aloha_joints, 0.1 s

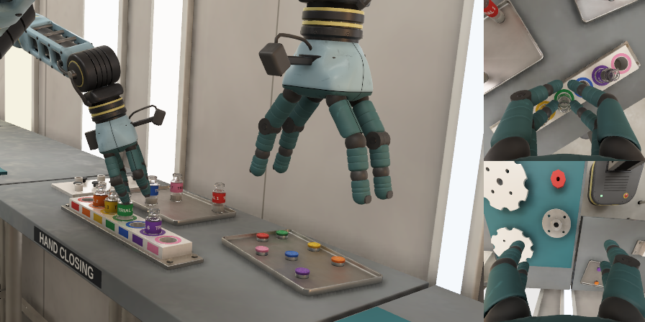R joints 50 115 -46 114 107 -90 -85, 315 -495 214, 0 0 -100, 0 100 0, 112, tips 19 -66 131, 19 66 131, -19 66 131, -19 -66 131. L joints 94 25 -106 112 -109 63 -34, 434 -15 77, 27 -21 -94, -61 -79 0, 5, tips 19 12 129, 19 -10 129, -19 -16 131, -19 16 131. Torso joints 711. Base. Camera -165 -859 332, 70 69 -18, 71 -70 7
[1.646, 0.428, -1.847, 1.961, -1.901, 1.106, -0.590, 0.05, 0.019, 0.012, 0.129, 0.019, -0.010, 0.129, -0.019, -0.016, 0.131, -0.019, 0.016, 0.131, 0.872, 2.007, -0.798, 1.983, 1.872, -1.569, -1.484, 1.00, 0.019, -0.066, 0.131, 0.019, 0.066, 0.131, -0.019, 0.066, 0.131, -0.019, -0.066, 0.131, 0.711, 0.000, 0.000, 0.000]

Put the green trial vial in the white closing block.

[1.634, 0.426, -1.856, 1.956, -1.918, 1.097, -0.586, 0.17, 0.019, 0.019, 0.130, 0.019, -0.019, 0.131, -0.019, -0.019, 0.131, -0.019, 0.019, 0.131, 0.872, 2.007, -0.798, 1.983, 1.872, -1.569, -1.485, 1.00, 0.019, -0.066, 0.131, 0.019, 0.066, 0.131, -0.019, 0.066, 0.131, -0.019, -0.066, 0.131, 0.711, 0.000, 0.000, 0.000]
